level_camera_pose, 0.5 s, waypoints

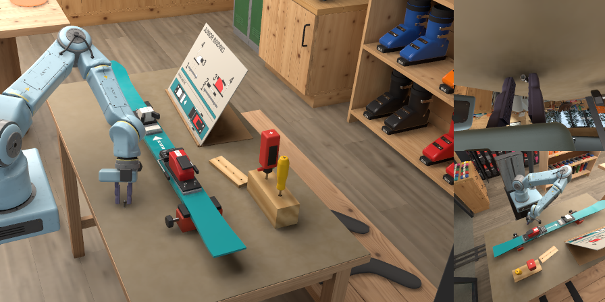R -235 1054 1341, 2 89 -45, 100 0 4, 21. Base. Camera 1069, 3 55 84, 100 -5 0
R441764585502589455600500504021 B500500500

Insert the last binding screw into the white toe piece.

R440764586502589455600500504021
